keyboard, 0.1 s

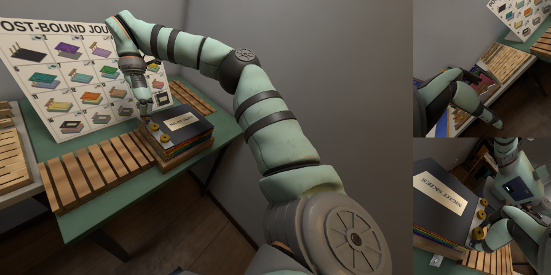R -115 293 349, -1 100 -1, 47 -1 -88, 17, tips 13 19 104, 12 60 106, 6 37 60. L -385 178 -74, 0 100 0, 68 0 -73, 81, tips 13 10 103, 18 -89 104, 3 -90 105. Base. Head -44 32. Camera 411, 16 69 71, 97 -22 0

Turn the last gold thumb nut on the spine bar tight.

R> r1 q12 middle 0 0 1
